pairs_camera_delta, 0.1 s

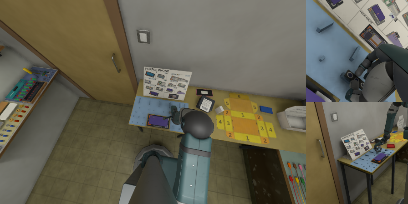R 172 98 932, 1 41 91, 17 -90 40, 4, tips 18 32 107, 18 59 109, 6 44 70. Base. Head 100 66. Camera 908, 0 -41 -91

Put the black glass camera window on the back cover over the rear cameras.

position x=-2 y=+8 z=-23 rotation rx=-0.1 ry=+0.0 rz=+0.0 grip=-3 thumb thumb_x=+0 thumb_y=+2 thumb_z=-1 index index_x=+0 index_y=-3 index_z=-1 middle middle_x=+0 middle_y=+0 middle_z=-1 | base forward=+0 left=+0 turn_left=+0.0 | head pan=-0.2 tilt=-0.1
